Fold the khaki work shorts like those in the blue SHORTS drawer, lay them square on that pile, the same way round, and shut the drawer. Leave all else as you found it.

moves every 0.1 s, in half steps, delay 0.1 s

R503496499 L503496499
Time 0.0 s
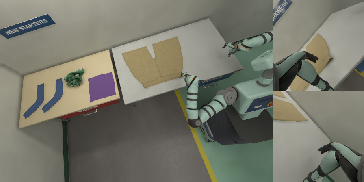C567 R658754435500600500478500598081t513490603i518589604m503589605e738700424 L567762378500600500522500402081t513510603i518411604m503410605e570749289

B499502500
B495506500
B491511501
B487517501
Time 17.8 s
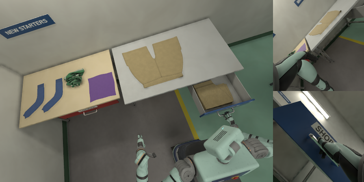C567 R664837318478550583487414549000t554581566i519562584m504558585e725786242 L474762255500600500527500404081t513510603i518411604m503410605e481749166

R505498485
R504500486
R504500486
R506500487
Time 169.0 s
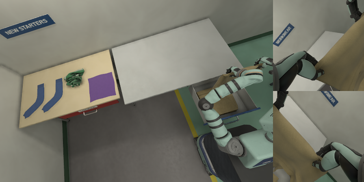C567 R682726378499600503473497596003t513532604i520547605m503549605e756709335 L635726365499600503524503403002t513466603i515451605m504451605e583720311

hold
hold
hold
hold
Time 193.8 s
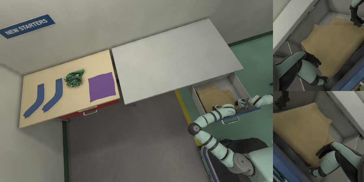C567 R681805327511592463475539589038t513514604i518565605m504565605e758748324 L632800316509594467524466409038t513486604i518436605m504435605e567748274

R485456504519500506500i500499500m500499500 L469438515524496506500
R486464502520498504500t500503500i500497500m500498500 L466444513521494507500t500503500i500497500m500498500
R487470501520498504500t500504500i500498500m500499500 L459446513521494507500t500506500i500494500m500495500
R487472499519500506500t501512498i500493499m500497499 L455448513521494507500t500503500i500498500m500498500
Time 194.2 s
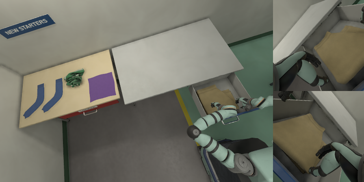C567 R678798328507597476473526593035t513516605i518563605m504564605e756744324 L625789320505598482529481406042t513488604i518433605m504433605e564742270

R487476499519500506500t500504500i500496500m500496500 L448452514521492507500t500507500i500494500m500494500
R487480499517500505500t500505500i500494500m500493500 L444456512521492507500t500502500i500498500m500498500
R488484497515500505500t499507501i500490501m500489501 L446462513518492508500t500507500i500493500m500493500
R490488498514498504500t500503500i500496500m500496500 L449468510516492507500t500502500i500498500m500498500
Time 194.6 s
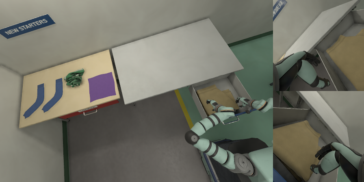C567 R675793329503600491472510596020t513524604i518555606m504557605e754741325 L611778324500600500535500406054t512494605i518427606m503427605e558738259

R495492498512498503500t500503500i500494500m500495500 L459476508513494506500t500507500i500493500m500493500
R497494497508500501500t500504500i500493500m500495500 L472484505509496504500t500511500i500489500m500489500
R499496497504500502500i500495500m500495500 L487492501t500514499i500486499m500486500
Rt500504500i500493500m500495500 L498496499
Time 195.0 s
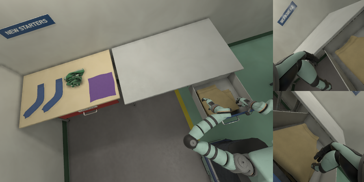C567 R673792329501600497471503596008t513529605i518548606m504550605e753741325 L604775326497600507538507408078t512506605i518414605m503416605e556737255

Rt500505500i500494499m500495500
Rt500505500m500495500 Lm500498500
R501498498t500505500i500497499m500495500
Rt500503499m500499499
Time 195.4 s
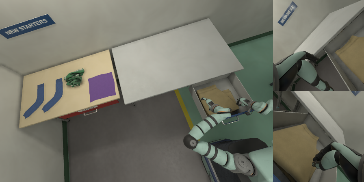C567 R673792329501600497471503596000t513533605i518543605m504545605e753741325 L604775326497600507538507408081t512510603i518412605m503411605e556737255

Rt501512495i499492497m500496498 B497500500
Rt503522489i498484493m500493496 B486500500
Rt504528484i497479489m501491495 B471500500
Rm501492496 B463499500
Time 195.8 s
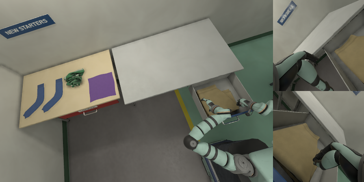C567 R674793326501600496471504596000t512538603i518541605m503542604e753741322 L605776323497600506538506408081t512510603i518412605m503410605e556737252

Rt505524486 B464499500
Rt505523487 B474500500
B489500500
hold
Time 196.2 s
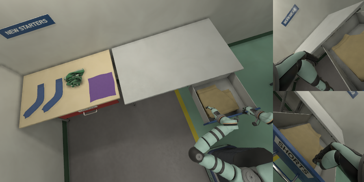C567 R678791311501600497471503596000t512540602i518539604m506542604e757742308 L609774308497600507538508408081t512510603i518412605m503410605e560738238

hold
hold
hold
hold
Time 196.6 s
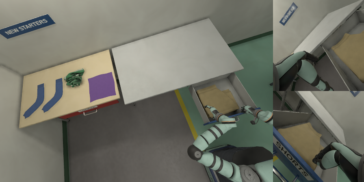C567 R678792313501600497471504596000t512540602i518539604m506542604e757741308 L609775309497600506538507408081t512510603i518412605m503410605e560738238

hold
hold
hold
hold
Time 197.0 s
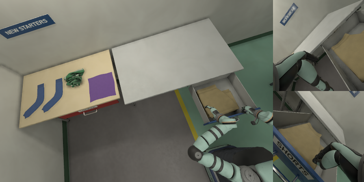C567 R678792312501600497471504596000t512540602i518539604m506542604e757741308 L609775309497600506538507408081t512510603i518412605m503410605e560738238

R502496490504500502500
R502500481509500504500
R503502473515500505500
R504504467522502505500
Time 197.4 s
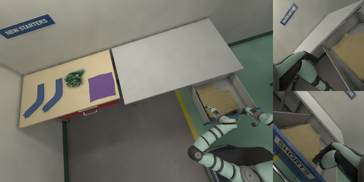C567 R678793309499600504471496596000t512540602i518539604m506542604e756741308 L609775309497600507538507408081t512510603i518412605m503410605e560737238

R503510464525502507500
R500512465525500507500
R500512471524500506500
R497514477522498505500e482598507
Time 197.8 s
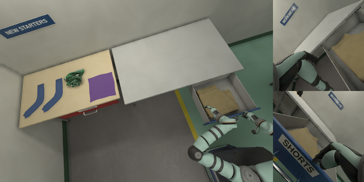C567 R678796303493597523473476593000t512540602i518539604m506542604e749742310 L609775309497600507538507408081t512510603i518412605m503410605e560737238

R492514479521496507500e500714489
R495516487518498508500e505774443
R493516486518498508500e499780384
R508518488522504505500e496740343
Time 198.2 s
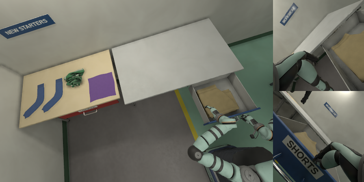C567 R675799300487593535471463588000t512540602i518539604m506542604e748795297 L609775309497600506538507408081t512510603i518412605m503410605e560738238

R517524490526510505500e516620395
R509528491532506508500e540512485
R502530496532500508500
R501530503527498508500
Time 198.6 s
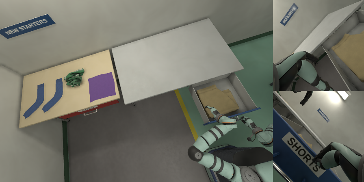C567 R677805299484583554477444579000t512540602i518539604m506542604e753808286 L609775309497600507538507408081t512510603i518412605m503410605e560738238

R501526503525500507500
R501520503521500507500
R500514504515500505500
R500508504510500502500
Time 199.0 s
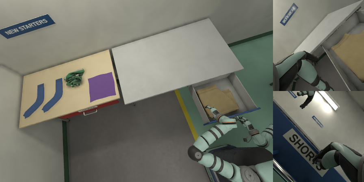C567 R677810301480572567480431569000t512540602i518539604m506542604e756804289 L609775309497600507538507408081t512510603i518412605m503410605e560738238

hold
hold
R500498504
R497498512502500501500
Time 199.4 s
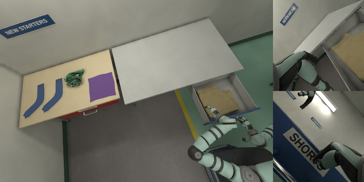C567 R677810301480571568480429568000t512540602i518539604m506542604e757804289 L609775309497600507538507408081t512510603i518412605m503410605e560738238

R496498514
R498498514502500501500
R498496514
R497496516502500501500
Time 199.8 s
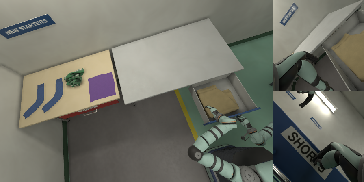C567 R676811305480570569480428567000t512540602i518538604m505541604e757801291 L609775309497600507538507408081t512510603i518412605m503410605e560738238

R496498520504500502500i497484491
R495498526
R492498532504500502500
R492500538504500502500
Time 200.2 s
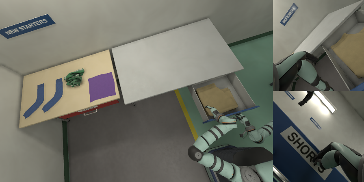C567 R674811311479568571481426565000t512540602i518538604m505541604e757798294 L609775309497600507538507408081t512510603i518412605m503410605e560738238

R489500545504500502500e498466523
R488500552506500501500e495462526
R486498555506500501500e494464524
R485498559504500502500e492466523
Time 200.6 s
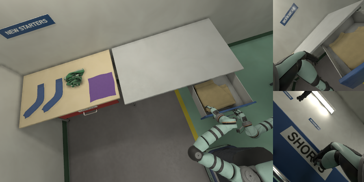C567 R672811320479565573482424562000t512540602i518538604m505541604e756793297 L609775309497600507538507408081t512510603i518412605m503410605e560737238

R485498563504500502500e490466522
R484500565504498502500e488466521
R484498565504498502500e487468518
R484498565504500502500e482472516
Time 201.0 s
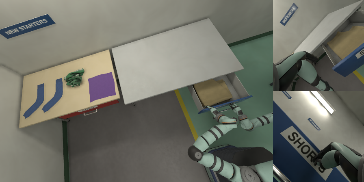C567 R668811336478562575482421559000t512540602i518538604m505541604e753785302 L609775309497600507538507408081t512510603i518412605m503410605e560738238

R485498563505500502500e481474513
R485498563e479476513
R485498563504500502500e475478511
R485498563504500502500e474482510
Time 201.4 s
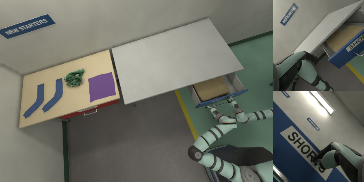C567 R664811349477559577483419557000t512540602i518538604m505541604e750781305 L609775309497600507538507408081t512510603i518412605m503410605e560737238

R485498563504500502500e472484509
R485500563e468484508
R485498563
R486498562500500500500
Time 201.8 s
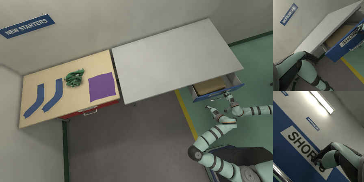C567 R660812365477557579484418555000t512540602i518538604m505541604e742776307 L609775309497600507538507408081t512510603i518412605m503410605e560737238

R487498558
R487498553502498501500e462490503
R488496552e459490499
R488496547500500500500e458496497
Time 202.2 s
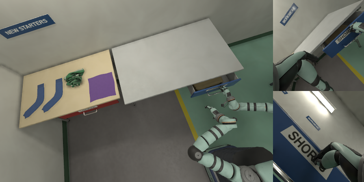C567 R657812378476556579484417554000t512540602i518538604m505541604e734774307 L609775309497600507538507408081t512510603i518412605m503410605e560737238

R490496542e460500496
R493498536e463502495
R494496532e464502493
R494496528e465504491
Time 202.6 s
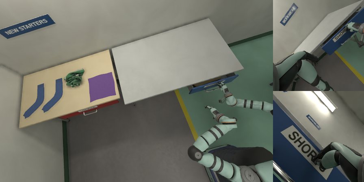C567 R655812386477556579484417554000t512540602i518538604m505541604e729774306 L609775309497600507538507408081t512510603i518412605m503410605e560737238

R497496523e466506492
R496498518502500501500e469506491
R498496514e473506492
R500496509e479506493
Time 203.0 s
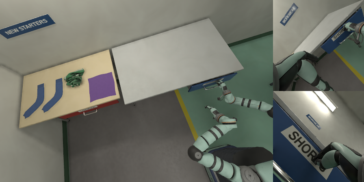C567 R653812391476556580484417553000t512540602i518538604m505541604e723774305 L609775309497600507538507408081t512510603i518412605m503410605e560737238

R500496504
R503496499
hold
hold
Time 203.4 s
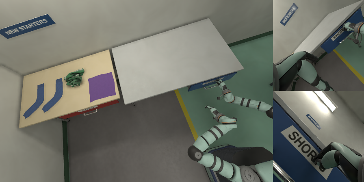C567 R653812392476556580484417553000t512540602i518538604m505541604e721775304 L609775309497600507538507408081t512510603i518412605m503410605e560737238

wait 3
R503496497
hold
hold
R503496499
R503496503
R500496509
R500496511
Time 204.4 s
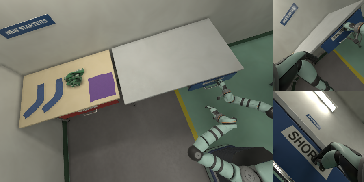C567 R653812394476555580484417553000t512540602i518538604m505541604e719775304 L609775309497600507538507408081t512510603i518412605m503410605e560737238

R500496509
R501496507
R502496505
R501494503
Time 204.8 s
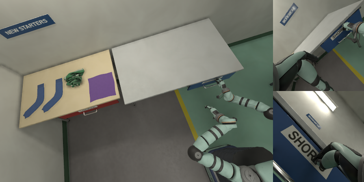C567 R652812396476556580484417553000t512540602i518538604m506541604e716776303 L609775309497600506538507408081t512510603i518412605m503410605e560737238

R501494503
R501496503
R502494501
R504496502
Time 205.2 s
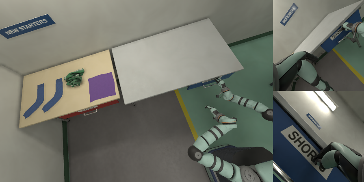C567 R652812397476555580484417553000t512540602i518538604m505541604e714776301 L609775309497600507538507408081t512510603i518412605m503410605e560737238

R504496502
R503496497
hold
R503496497
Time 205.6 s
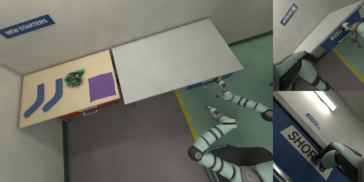C567 R652812397477555580484417553000t512540602i518538604m505540604e713777301 L609775309497600507538507408081t512510603i518412605m503410605e560738238

Rm499494496
hold
hold
R509498489
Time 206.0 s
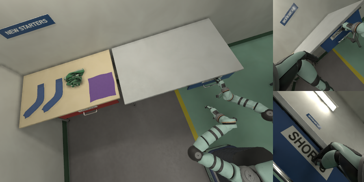C567 R651812397476555580484417553000t512540602i518538604m505540604e713777301 L609775309497600507538507408081t512510603i518412605m503410605e560737238

R513496475
R516492459498500499500
R519488447496500500500
R522486440496498500500
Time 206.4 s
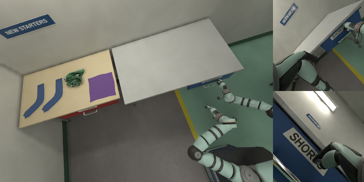C567 R654812390477557579484418555000t511541602i518538604m504541604e726774306 L609775309497600507538507408081t512510603i518412605m503410605e560737238

R527484435495498498500e563484515
R530480437491500496500t504514492i498490494m500497497e559480511
R530478441488502497500t502502499i499499499m499500500e554482506
R534474443486502496500t501487502i500512501m499509501e552480506
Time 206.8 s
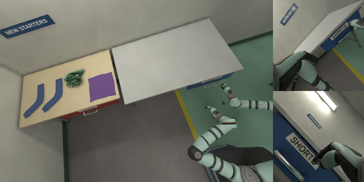C567 R659809378478561576483421559000t511541602i518539604m504542604e737771308 L609775309497600507538507408081t512510603i518412605m503410605e560737238

R537468446483504495500t501491503i500507501m499505501e550476505
R539466447480504496500t502487502i501511501m500509501e548472501
R539464447480504496500t501495501i500504500m500503500e544470500
R538464449483504495500t500492500i499508500m500507500e540472498
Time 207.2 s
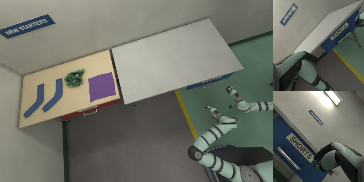C567 R668802364482573566482431570010t513529604i519551605m503551605e752764309 L609775309497600507538507408081t512510603i518412605m503410605e560737238

R538466449483502495500t500497500i499502500m500502500e538474497
R539464452482502496500t500493500i500507500m500507500e539470496
R538464453480504496500t500497500i500502500m500502500e536470494
R537464457483504495500t500493500i500507500m500507500e529470493
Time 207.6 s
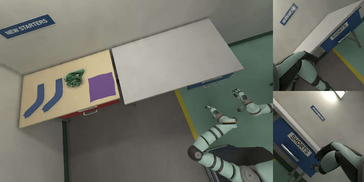C567 R676796355485580558481440578019t513524604i518555605m503556605e759759308 L609775309497600506538507408081t512510603i518412605m503410605e560738238

R533468460485502495500t500498500i500502500m500502500e527472492
R525476469488502497500t500493500i500507500m500507500e520478494
R518482479493502497500t500489500i500511500m500511500
R509488489495502498500t500484500i500516500m500515500
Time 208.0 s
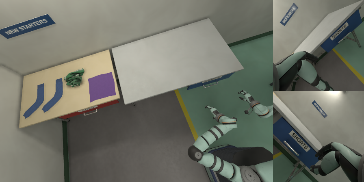C567 R683790347489586549481449584035t512516604i518563605m503564605e766752306 L609775309497600507538507408081t512510603i518412605m503410605e560737238

Rt500482500i500517500m500517500
R501498498500500500500t500481500i500517500m500518500
Rt501485499i500514499m500516500
Rt501490498i500509498
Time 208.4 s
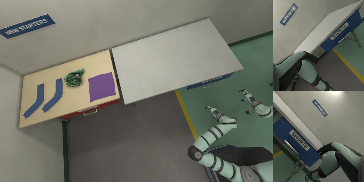C567 R683790346489587548481450585079t512494604i518586605m503585605e766752306 L609775309497600506538507408081t512510603i518412605m503410605e560737238

hold
hold
Rt500499500
hold
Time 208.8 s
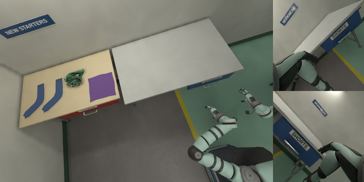C567 R683790346489587548481450585081t513489603i518586605m503590605e766752306 L609775309497600507538507408081t512510603i518412605m503410605e560737238

Ri500503499
hold
hold
hold
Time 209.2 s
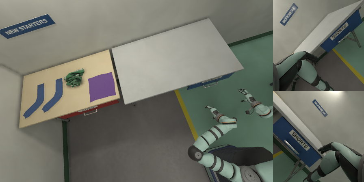C567 R683790346489587548481450585081t513489603i518588605m503590605e766752306 L609775309497600507538507408081t512510603i518412605m503410605e560737238

hold
hold
hold
hold
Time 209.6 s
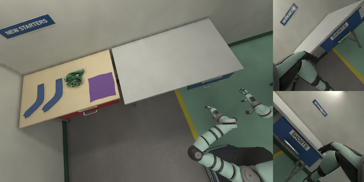C567 R683790346489587548481450585081t513489603i518588605m503590605e766752306 L609775309497600507538507408081t512510603i518412605m503410605e560737238

done
